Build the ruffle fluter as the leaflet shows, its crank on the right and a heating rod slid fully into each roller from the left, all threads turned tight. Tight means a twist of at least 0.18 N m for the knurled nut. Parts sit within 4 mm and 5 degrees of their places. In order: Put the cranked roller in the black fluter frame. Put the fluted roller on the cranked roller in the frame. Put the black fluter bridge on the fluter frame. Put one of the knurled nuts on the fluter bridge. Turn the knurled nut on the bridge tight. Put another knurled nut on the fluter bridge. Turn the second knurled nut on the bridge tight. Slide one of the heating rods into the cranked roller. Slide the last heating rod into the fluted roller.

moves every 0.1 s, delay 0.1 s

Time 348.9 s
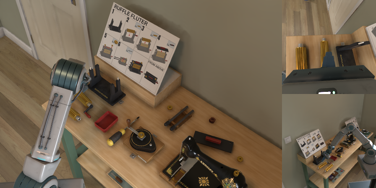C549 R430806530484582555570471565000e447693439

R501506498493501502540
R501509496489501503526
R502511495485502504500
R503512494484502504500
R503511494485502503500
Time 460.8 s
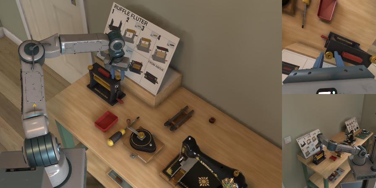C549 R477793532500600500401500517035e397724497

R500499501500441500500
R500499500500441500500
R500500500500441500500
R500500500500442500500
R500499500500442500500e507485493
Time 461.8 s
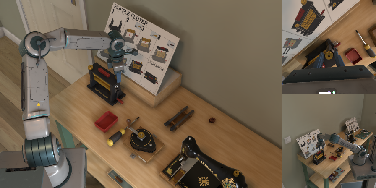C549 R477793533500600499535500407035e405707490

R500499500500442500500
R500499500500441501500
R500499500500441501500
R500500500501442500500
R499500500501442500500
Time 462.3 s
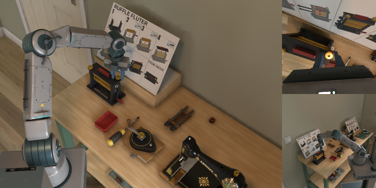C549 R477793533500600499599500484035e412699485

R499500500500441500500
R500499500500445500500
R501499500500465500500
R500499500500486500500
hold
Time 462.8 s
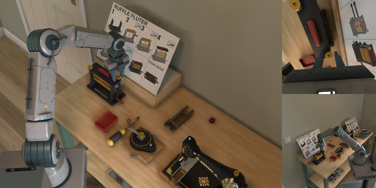C549 R477793532500600500578500562035e419693480

R500501500500500500465
hold
hold
hold
hold
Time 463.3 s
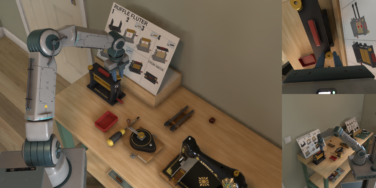C549 R477793532500600500578500563025e419693480

hold
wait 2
R500500500500524500500
R500500500500547500500
R500500500500558500500
R500500500500558500500
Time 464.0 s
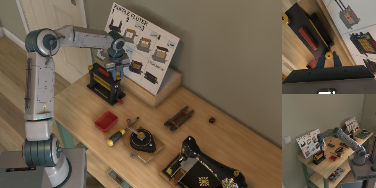C549 R477793533500600500597500525025e417695481

R500500500500558500500
R500500500500559500500
R500500500500559500500
R500500500500559500500
R500500500500558500500e485518512
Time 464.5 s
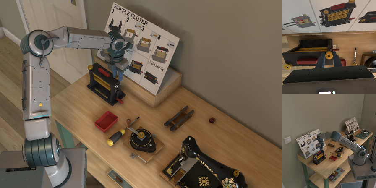C549 R477793533500600500570500429025e409702487

R500500500500558500500
R500500500500559500500
R500500499500559500500
R500500499500559500500
R500500499500559499500
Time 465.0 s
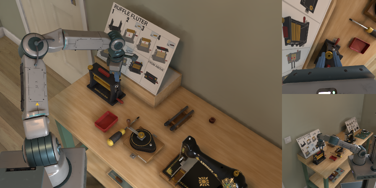C549 R477793533500600500474500403025e402710492

R500500499500559499500
R500500499500558500500
R500500499500558500500
R500500499500559500500e493519507
R500500499500559500500
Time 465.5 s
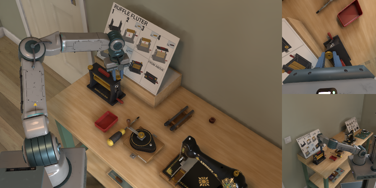C549 R477793533500600500403500474025e398719495

R500500499499559500500
R500500499499559500500
R500500499500555500510
R500500499500535499500
R500500499499514500500
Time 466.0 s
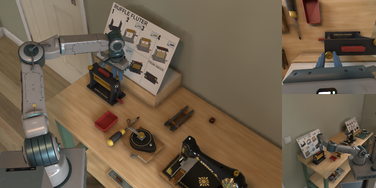C549 R477793533500600500426500567035e396727498

hold
R501500500500496500500
R500500500500477500500e500497499
R500500500500455500500
R501500500500444500500
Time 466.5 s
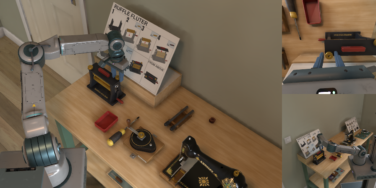C549 R477793533500600500416500555035e396727498

R500499500500442500500
R500499500500441500500e504486495
R500500500500441500500
R500500500500441500500
R500499500500441500500
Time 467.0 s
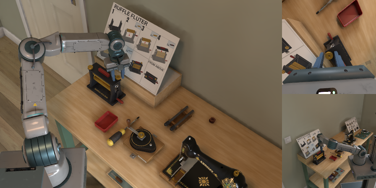C549 R477793533500600500410500455035e398720496

R500499500500441500500
R500500500500441500500
R500500500500442501500e508486493
R499500500500442500500
R500500500500441500500
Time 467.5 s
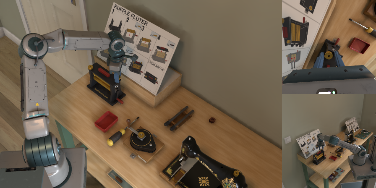C549 R477793532500600500494500400035e402711492

R500499500500441500500
R501499500500441500500
R500499501500442500500
R499500500500442500500
R500500500500441500500
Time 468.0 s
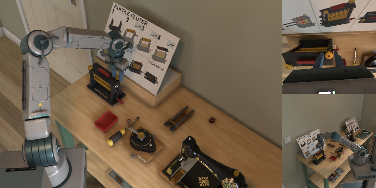C549 R477793533500600500583500445035e408703487

R500500500500441500500
R500499500500442501500
R500499500500442501500
R500499500500445500500
R500500500500464500500
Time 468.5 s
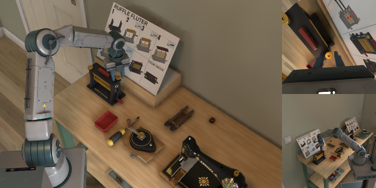C549 R477793533500600500590500544035e416696482

hold
R500500500500498500500
R500500500500500500465
hold
hold
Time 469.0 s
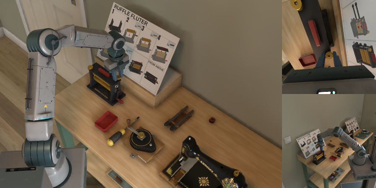C549 R477793533500600500578500563025e419694480

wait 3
R500500500500524500500
R500500500500547500500
R500500499500558500500
R500500499500558500500
R500500499500559500500
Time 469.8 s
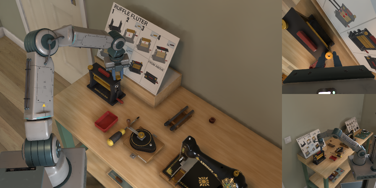C549 R477793533500600500599500515024e415697483

R500500499500559500500
R500500499500559500500
R500500499499558500500
R500500499499558500500
R500500499500559500500
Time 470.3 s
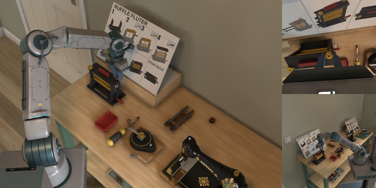C549 R477793533500600500563500422024e407704488

R500500499500559499500
R500500499499559499500
R500500499499559500500e488521510
R500500499499559500500
R500500500499558500500
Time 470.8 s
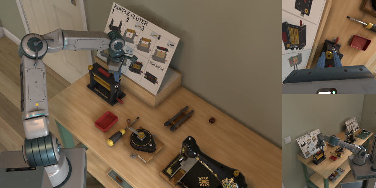C549 R477793533500600500464500407024e401712493

R500500500499558500500
R500500500500559500500
R500500500500559500500
R500500500500559500500
R500500500500559500500e495519507
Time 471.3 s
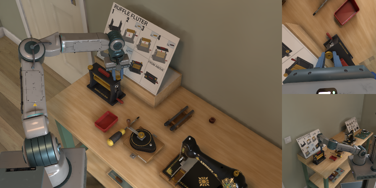C549 R477793533500600500401500485024e397721496

R500500500500559500500
R501500500500555500511
R501500500500535500500
R500500499500514500500
R500500499
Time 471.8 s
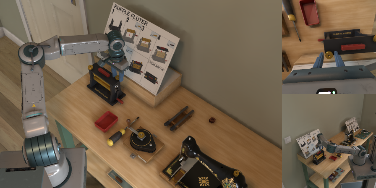C549 R477793533500600500428500570035e395728499

R500500499499496500500
R500500500499476500500
R500500500500455500500
R500500500501444500500e503487496
R500500500500442500500
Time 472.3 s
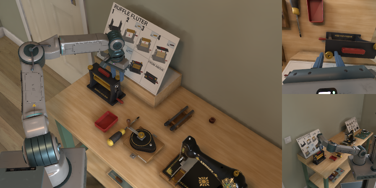C549 R477793533500600500411500546035e396726498

R500500501500441500500
R500499500500441500500
R500499499500441500500
R500500500500441500500
R500500500500441500500e507486494
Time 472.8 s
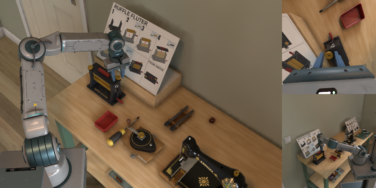C549 R477793532500600500416500446035e398718495

R500500500500442500500
R500500500500442500500
R500499500500441500500
R500499500500441500500
R500500500500442500500
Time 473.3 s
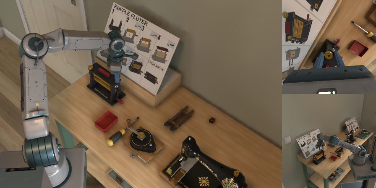C549 R477793532500600500505500400035e403709491

R500500501500442500500
R500499500500441500500
R500499500500441500500
R500500500500441500500
R500500500500442500500
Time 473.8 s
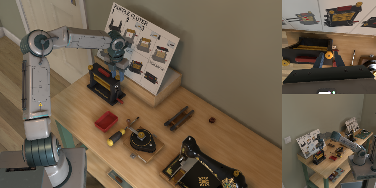C549 R477793532500600500589500454035e410701486

R500499500500442501500
R499499500500441501500
R500500500500445500500
R500500500500465500500
R500500500500486500500
